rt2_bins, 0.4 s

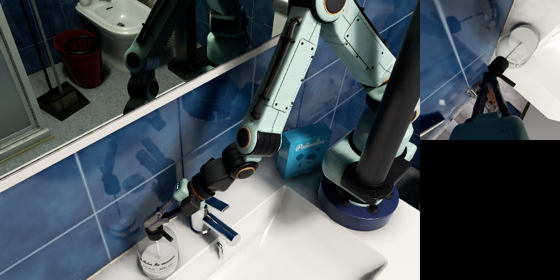R 173 435 156, 42 61 -67, -58 -39 -72, 0. Camera -207 647 758, 54 -49 -69, -68 -74 0

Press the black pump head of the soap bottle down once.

0 127 127 164 126 129 128 255
